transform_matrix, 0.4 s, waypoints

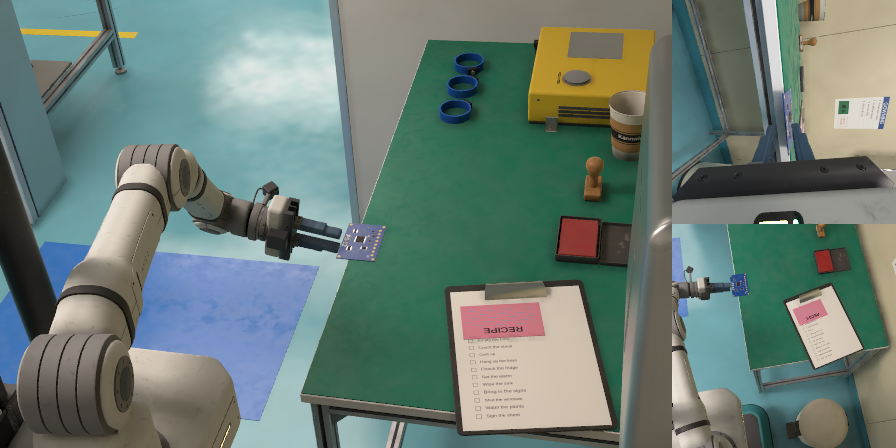R 177 657 1, 98 0 -20, 20 0 98, 23. Camera 637 -723 1164, -25 75 -61, 97 24 -9
matrix: -0.004 0.197 0.980 0.177 1.000 -0.003 0.004 0.657 0.004 0.980 -0.197 0.001; gripper: 0.023

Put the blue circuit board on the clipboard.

matrix: -0.001 0.005 1.000 0.196 1.000 -0.011 0.001 0.656 0.011 1.000 -0.005 0.001
